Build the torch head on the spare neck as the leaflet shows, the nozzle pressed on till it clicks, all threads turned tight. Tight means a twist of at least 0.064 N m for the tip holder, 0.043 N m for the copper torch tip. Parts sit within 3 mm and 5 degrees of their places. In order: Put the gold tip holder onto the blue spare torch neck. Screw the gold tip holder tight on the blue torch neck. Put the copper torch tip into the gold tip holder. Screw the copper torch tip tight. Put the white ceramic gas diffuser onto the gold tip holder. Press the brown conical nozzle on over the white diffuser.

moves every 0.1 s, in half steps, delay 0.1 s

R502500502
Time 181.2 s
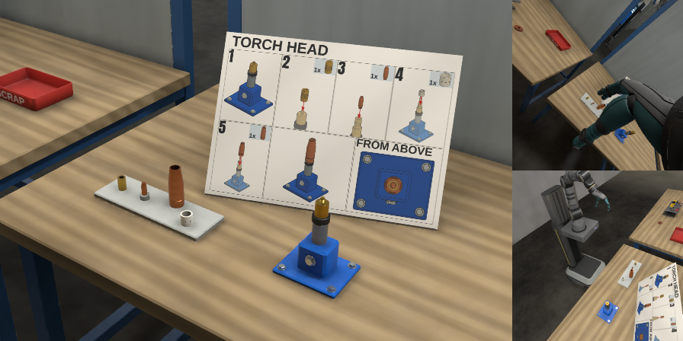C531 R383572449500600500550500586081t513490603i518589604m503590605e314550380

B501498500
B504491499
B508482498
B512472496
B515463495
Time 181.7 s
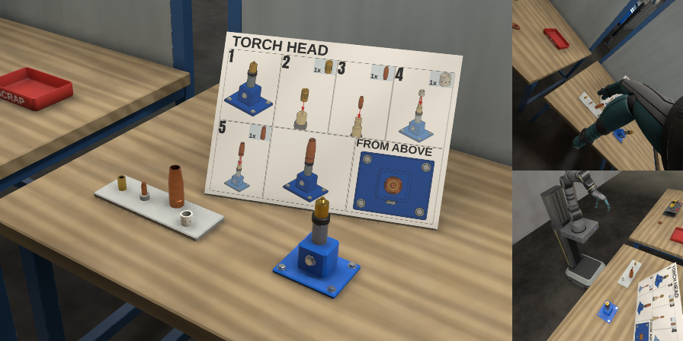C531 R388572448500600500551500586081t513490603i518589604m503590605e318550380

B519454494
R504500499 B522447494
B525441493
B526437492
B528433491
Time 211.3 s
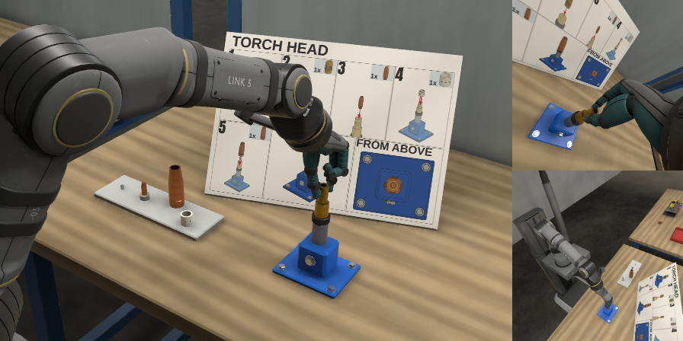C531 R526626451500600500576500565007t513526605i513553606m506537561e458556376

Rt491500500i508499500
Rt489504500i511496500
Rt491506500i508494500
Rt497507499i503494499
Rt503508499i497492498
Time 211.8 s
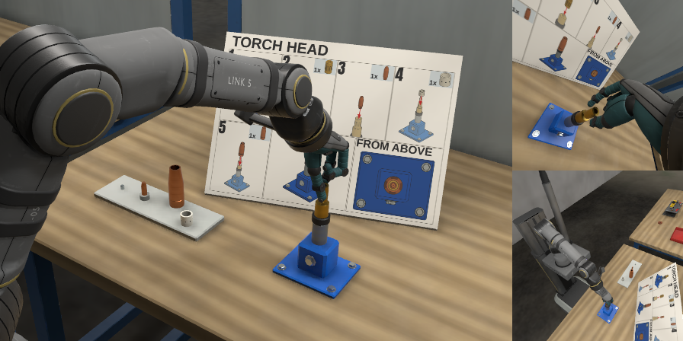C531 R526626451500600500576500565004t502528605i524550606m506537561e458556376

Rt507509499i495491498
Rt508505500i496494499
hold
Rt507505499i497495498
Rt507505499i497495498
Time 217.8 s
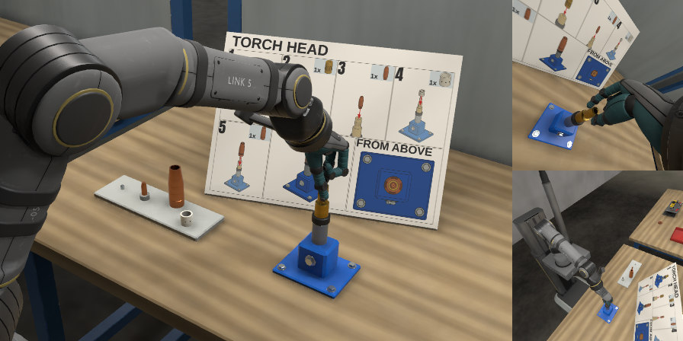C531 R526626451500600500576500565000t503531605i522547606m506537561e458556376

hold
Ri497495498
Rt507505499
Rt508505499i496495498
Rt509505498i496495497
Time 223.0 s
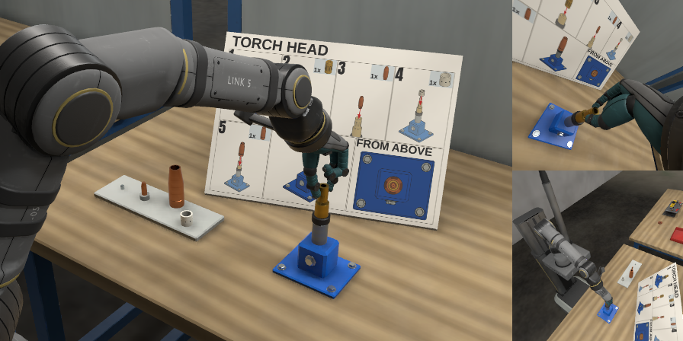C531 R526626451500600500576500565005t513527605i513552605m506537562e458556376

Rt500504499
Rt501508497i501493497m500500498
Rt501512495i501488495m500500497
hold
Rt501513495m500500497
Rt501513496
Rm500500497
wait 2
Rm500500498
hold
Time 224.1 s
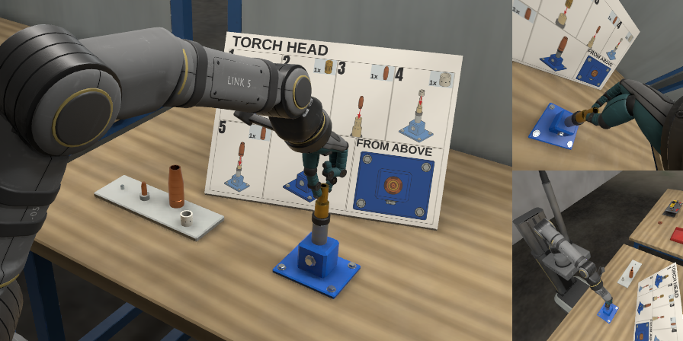C531 R526627451500600500576500565003t513529604i513550605m506537556e458556376

hold
Rm500500498
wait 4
Rt501509497i502492497m500500501
Rt500497500i500503500m500500502
Rt499495500i500505500
Rt496496500i503504500m500500502
Rt492500500i508500500m500500502
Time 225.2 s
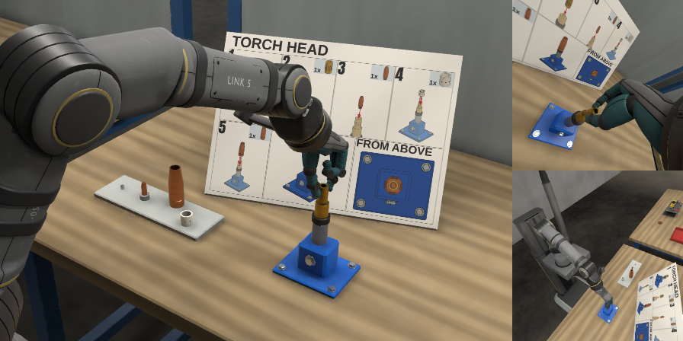C531 R526626451500600500576500565007t513526605i513554605m506537555e458556376

Rt490504500i510496500m500500502
Rt492506500i508495500m500500502
Rt498508499i502493499
Rt506511499i497490498
Rt510513498i494487496m500500501
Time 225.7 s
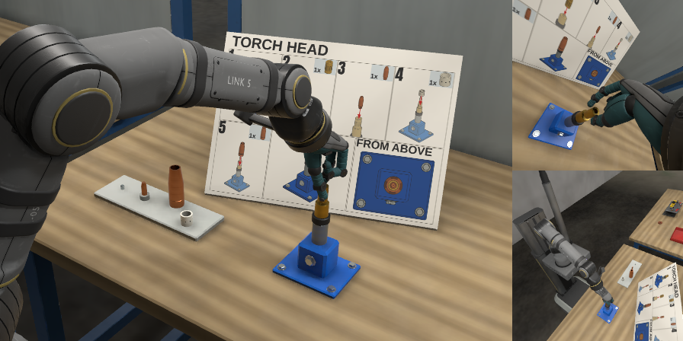C531 R526626451500600500576500565000t503531604i523548604m506537558e458556376

Rt512509499i495491497
hold
Rt511509497
Ri497491496
Rt511511496m500500501
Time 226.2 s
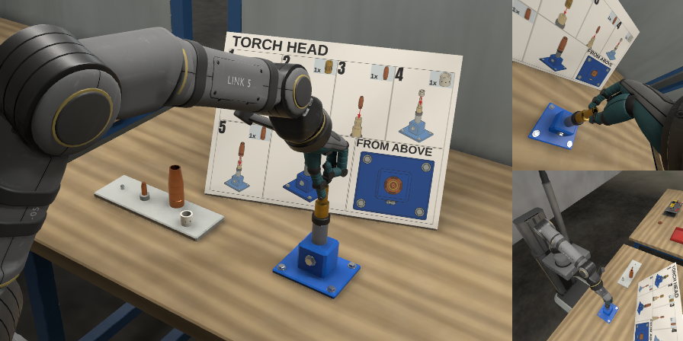C531 R526626451500600500576500565000t506531605i520547605m506537559e458556376

Rt510512495i496490495
Rt510513495i497489495
Rt509514495
hold
Rt503500500i499501500
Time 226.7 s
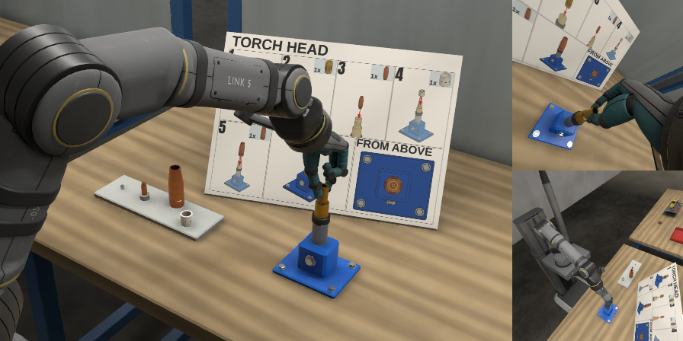C531 R526627451500600500576500565003t511529605i514550605m506537560e458556376

Rt503497500i499504500
Rt502496500i499505500
Rt499497500i502503500
Rt493499500i506501500
Rt489503500i509497500
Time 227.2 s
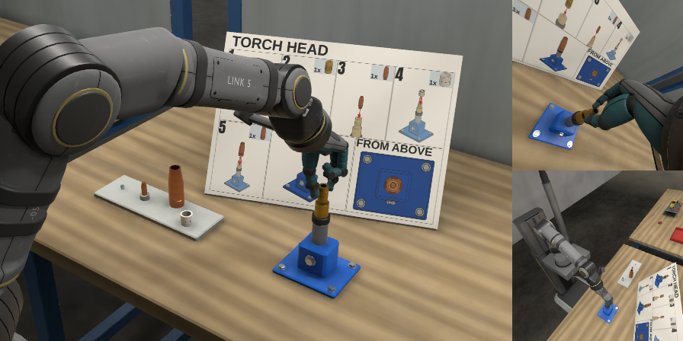C531 R526627451500600500576500565009t513525605i514554605m506537560e458556376

Rt489505500i509495500
Rt495507499i505494499
Rt503510499i499491498
Rt509513497i495488496
Rt510513497i494488496
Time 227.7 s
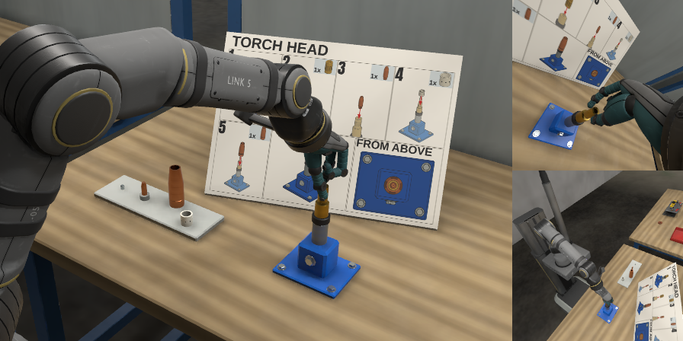C531 R526627451500600500576500565000t504532605i522547604m506537560e458556376

Rt511508498i496492497
Rt511508498
Rt511509497i497492496
Rt511511497i497491496
Rt510512496
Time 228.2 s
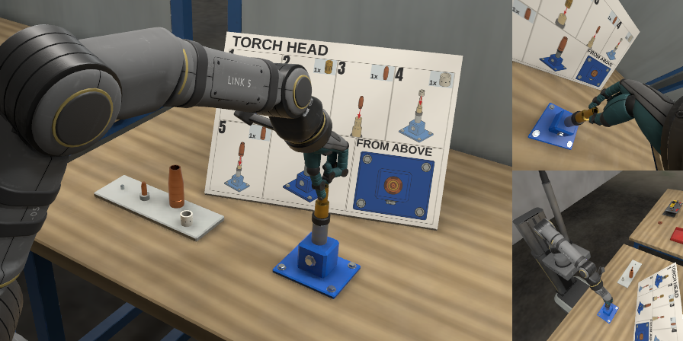C531 R526626451500600500576500565000t507530605i518548605m506537560e458556376

Rt510513495i498489495
Rt509514495
hold
hold
Rt504498499i498503500
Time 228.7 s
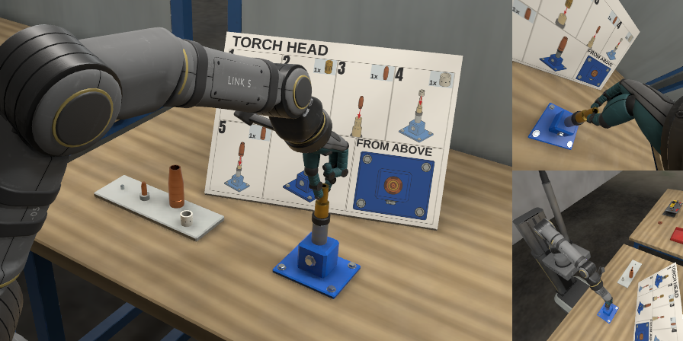C531 R526627451500600500576500565002t511529605i515550605m506537560e458556376

Rt503496499i498505500
Rt502496500
Rt496498500i504502500
Rt491501500i508499500
Rt488504500i510496500
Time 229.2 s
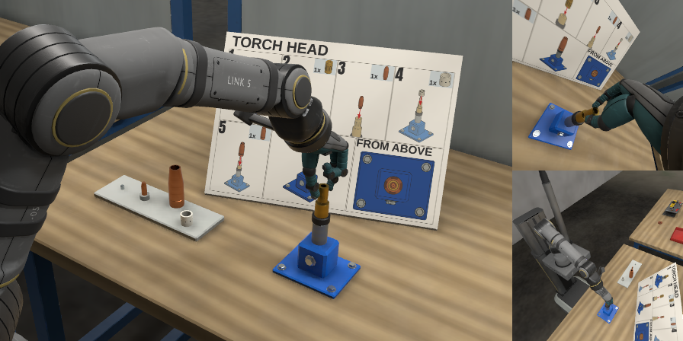C531 R526627451500600500576500565009t512525605i515554605m506537560e458556376

Rt492506500i507495500
Rt499508500i501493499
Rt507512498i496489497
Rt510513498i494487496
Rt511508498i496492497
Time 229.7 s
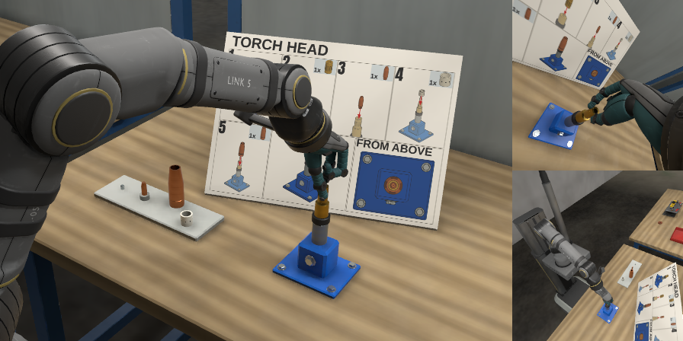C531 R526627451500600500576500565000t504532605i521546604m506537560e458556376

Rt511508498
Rt511509497
Rt510511497i497491496
Rt510512496
Ri497489495
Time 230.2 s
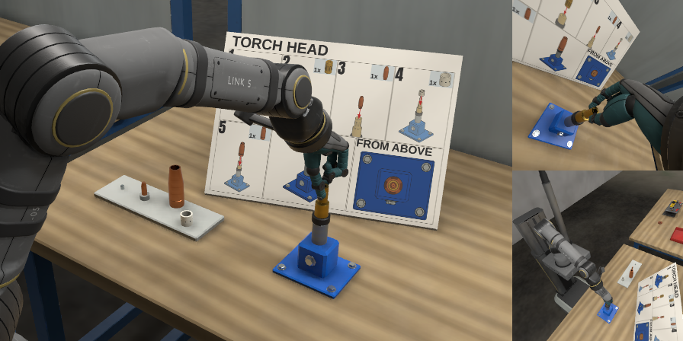C531 R526626451500600500576500565000t507530605i518548605m506537560e458556376

Rt510513495i498489495
Rt509514495
hold
Rt504499500i498502500
Rt504496500i498505500
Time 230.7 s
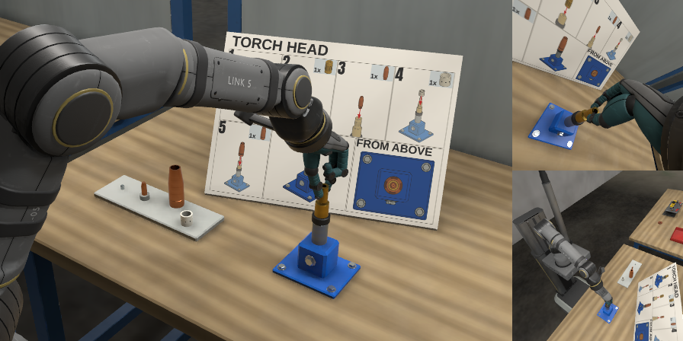C531 R526627451500600500576500565002t511529605i515550605m506537560e458556376

Rt503496500i498505500
Rt498497500i501503500
Rt492500500i506500500
Rt489503500i510497500
Rt490505500i510495500
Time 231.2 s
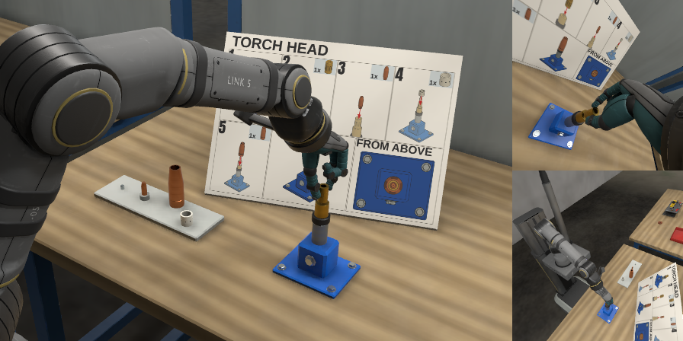C531 R526626451500600500576500565009t509525605i517554605m506537560e458556376

Rt496507499i504493499
Rt505511499i498490498
Rt510513497i494487496
Rt512509498i495491497
hold
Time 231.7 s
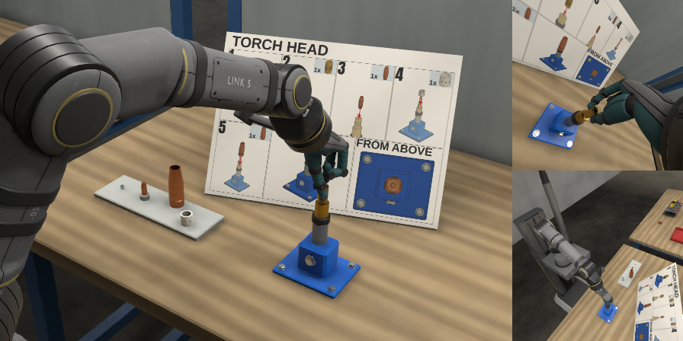C531 R526626451500600500576500565000t505532605i521546604m506537560e458556376

hold
Rt510510497i497491496
Rt510511496
Rt510512495i496490495
Rt510513495
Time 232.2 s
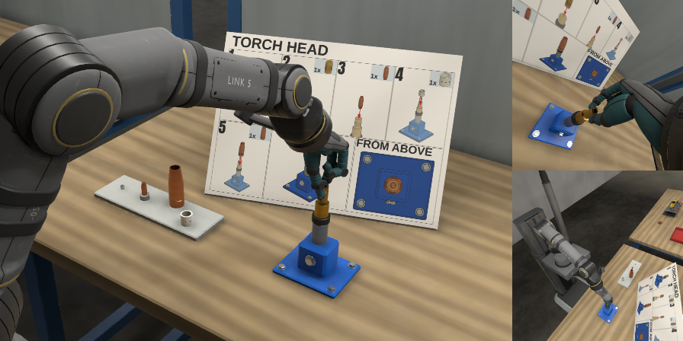C531 R526626451500600500576500565000t507530605i519548605m506537560e458556376

hold
hold
Rt504500500i498501500
Rt503498500i498503500
Rt503496500i499505500
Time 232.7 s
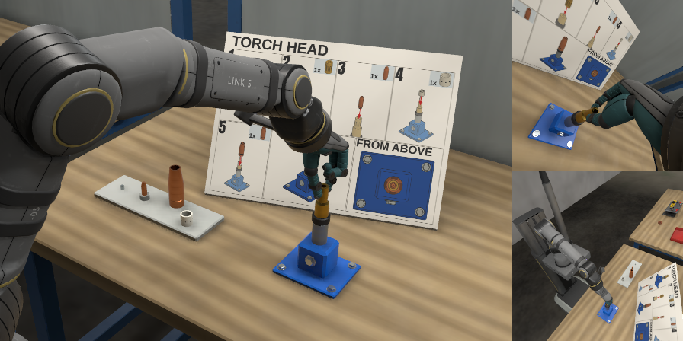C531 R526627451500600500576500565004t512528605i514551605m506537560e458556376

Rt500497500
Rt495499500i505502500
Rt490502500i509498500
Rt488505500i510495500
Rt493506499i506494499
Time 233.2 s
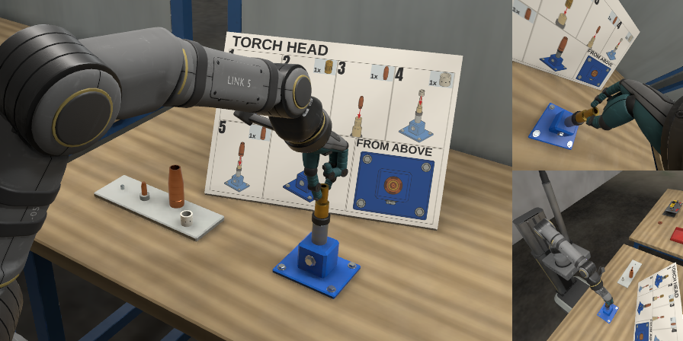C531 R526626451500600500576500565007t507526605i519554605m506537560e458556376

Rt501509499i500492499
Rt508512498i495488497
Rt511513497i495487496
Rt511508498i496492497
Rt511508498
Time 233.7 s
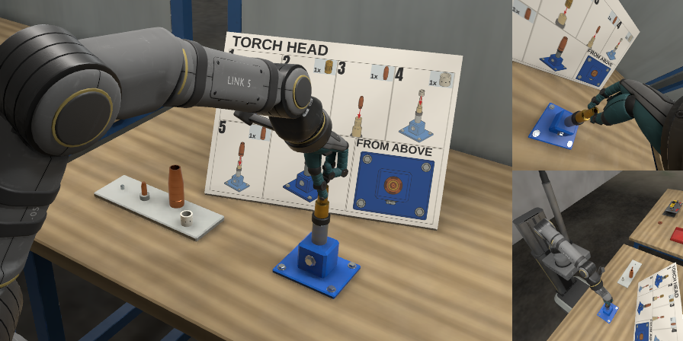C531 R526626451500600500576500565000t505532605i521546605m506537560e458556376

Rt511509497i496492496
Rt510511497
Rt510512496i497490495
Ri497489495
Rt510513495
